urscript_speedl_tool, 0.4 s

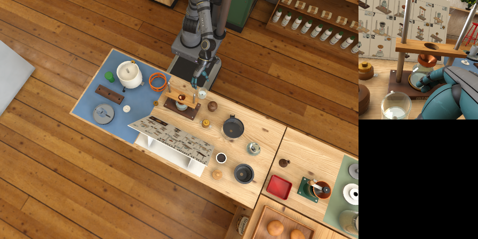R 92 1236 568, 28 85 -45, -84 -1 -54, 71, tips 13 -2 105, 18 81 106, 4 81 105. Base. Camera 1346, -3 96 28, 100 3 0

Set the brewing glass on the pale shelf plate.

speedl(in_tool([0.002, 0.011, 0.091, 0.00, 0.00, 0.00]), a=5)
rq_move(30)
set_thumb([0.000, 0.000, 0.000])
set_index([0.000, 0.000, 0.000])
set_middle([0.000, 0.000, 0.000])
set_base([0.000, 0.000, 0.000])
